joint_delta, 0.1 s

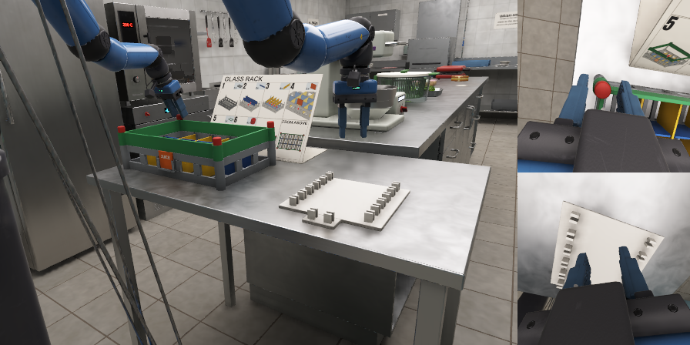R joints 4 28 70 0 -98 -33, 603 -250 142, -1 0 -100, 49 -87 0, 40. L joints 24 35 55 11 -68 -27, 681 438 144, 41 -1 -91, -2 -100 1, 40. Torso joints 845. Base. Camera -229 -553 327, 78 55 -31, 57 -82 -5

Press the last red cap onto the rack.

R500499502500499500501 L500493556497453510500 B500500500
